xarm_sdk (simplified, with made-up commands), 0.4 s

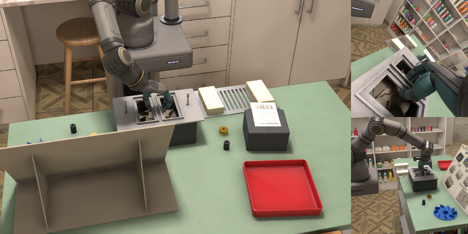R 471 -1 873, 0 0 -100, 2 100 0, 26, tips 12 20 104, 19 59 105, 5 59 105. Base. Camera 1562 -183 1748, -75 16 -64, 22 98 0
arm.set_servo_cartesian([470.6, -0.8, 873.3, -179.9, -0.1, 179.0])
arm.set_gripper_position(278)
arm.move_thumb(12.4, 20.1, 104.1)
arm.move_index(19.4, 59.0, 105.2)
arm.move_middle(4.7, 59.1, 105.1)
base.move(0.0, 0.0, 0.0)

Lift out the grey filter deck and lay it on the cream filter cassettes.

arm.set_servo_cartesian([471.5, -1.6, 893.1, -179.8, 0.0, 179.0])
arm.set_gripper_position(118)
arm.move_thumb(14.7, 42.0, 96.9)
arm.move_index(18.0, 45.3, 101.3)
arm.move_middle(4.4, 46.5, 101.0)
